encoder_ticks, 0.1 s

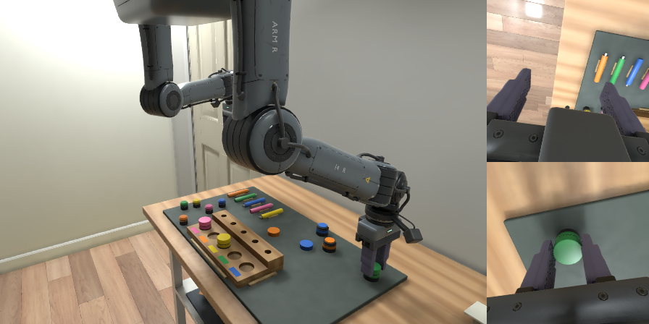R joints -11 6 2 81 -18 -70 -75, 336 -280 46, 0 0 -100, -100 0 0, 36. L joints -6 -2 25 106 4 -99 -29, 359 403 220, 0 0 -100, 0 -100 0, 94. Torso joints 759. Base. Camera -260 -663 527, 50 80 -32, 85 -53 -1
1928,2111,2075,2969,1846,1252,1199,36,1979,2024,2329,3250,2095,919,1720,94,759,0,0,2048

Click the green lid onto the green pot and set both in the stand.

1930,2117,2066,2949,1855,1272,1199,0,1978,2025,2329,3253,2095,915,1720,94,757,0,0,2048
